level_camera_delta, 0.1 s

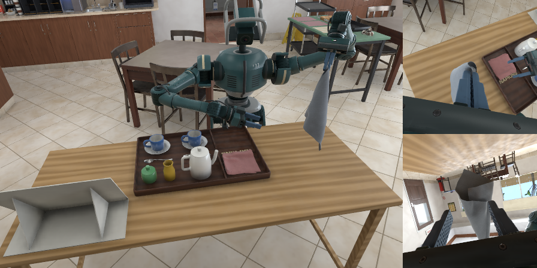R 234 655 1057, 95 29 -10, 10 0 99, 61. L 494 408 1060, -32 77 -55, -87 0 50, 2. Base. Camera 863, -2 56 83, 100 4 0

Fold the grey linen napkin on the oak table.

R500500500500500500500 L502500501500513500503 B500500500
